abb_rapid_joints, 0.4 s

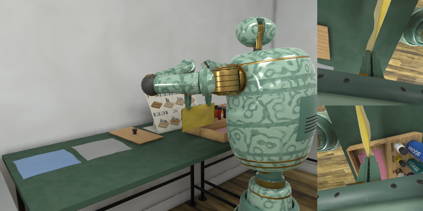R joints 99 28 -83 114 133 -119 37, 411 -77 210, 0 0 -100, 100 1 0, 2. L joints 93 28 -76 114 136 -128 41, 416 82 212, 0 0 -100, -100 0 0, 2. Torso joints 301. Base. Camera -505 1036 466, 76 -62 -18, -64 -77 -3
T_ROB_R: MoveAbsJ [98.9,27.5,-82.9,113.8,133.5,-119.0,36.5], vmax, fine, tool0;
T_ROB_R: g_MoveTo 2.1;
T_ROB_L: MoveAbsJ [93.0,27.6,-75.9,113.5,135.7,-128.4,41.5], vmax, fine, tool0;
T_ROB_L: g_MoveTo 2.1;
Set_torso [301.1];
Set_base [0.0,0.0,0.0];

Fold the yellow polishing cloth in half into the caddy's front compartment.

T_ROB_R: g_MoveTo 0.0;
T_ROB_L: g_MoveTo 0.0;
Set_base [0.6,-95.9,-0.1];
